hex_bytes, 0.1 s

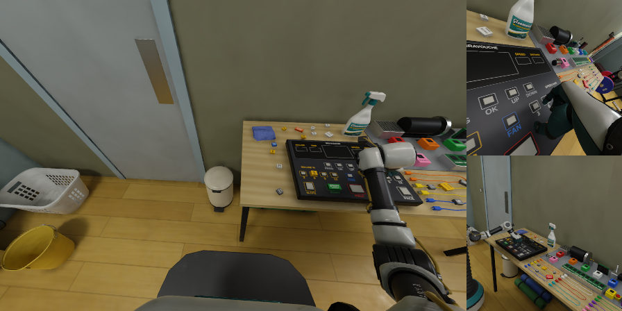R 580 557 388, 0 100 -1, 86 1 50, 26, tips 15 19 124, 15 75 126, 7 44 75, -10 40 66, -21 39 60. Base. Camera 649, 0 75 67, 100 0 0

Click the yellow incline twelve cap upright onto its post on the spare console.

7FD809807800800800BAC8008008008008008008008008008008008008008008007EA7A8831
